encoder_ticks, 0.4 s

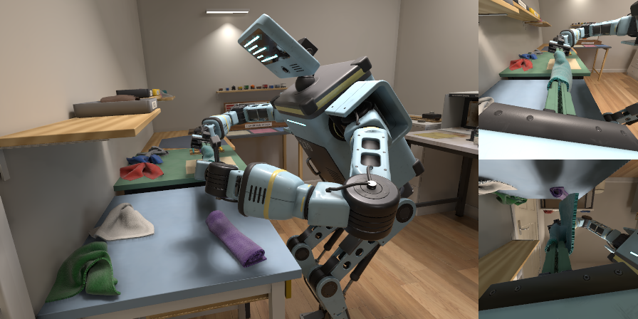R joints 118 58 -99 106 -3 41 67, 500 -103 933, 0 99 -12, -97 -3 -24, 3. L joints 85 57 -55 105 147 -51 90, 502 135 933, 1 -99 -12, -97 2 -24, 4. Torso joints 311. Base. Camera 566 949 1162, -17 -95 -25, -98 19 -5
3395,2704,925,3254,2010,2509,2806,3,3012,2698,1427,3240,3718,1471,3074,4,311,0,0,2048

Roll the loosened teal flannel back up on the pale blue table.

3429,2698,881,3251,2048,2513,2968,0,3009,2695,1432,3239,3713,1466,3271,4,312,0,0,2048
